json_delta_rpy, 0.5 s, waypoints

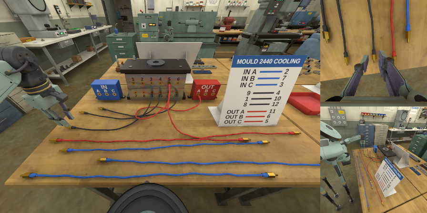R 636 294 62, 0 0 -100, -91 42 0, 26. Base. Head -14 41. Camera 237 -21 405, 73 -19 -66, -25 -97 0

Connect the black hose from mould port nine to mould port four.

{"arm": {"position": {"x": -1.6, "y": -2.1, "z": -44.2}, "rotation": {"roll": 0.1, "pitch": 0.0, "yaw": 3.5}}, "head": {"pan": 0.0, "tilt": -0.1}}
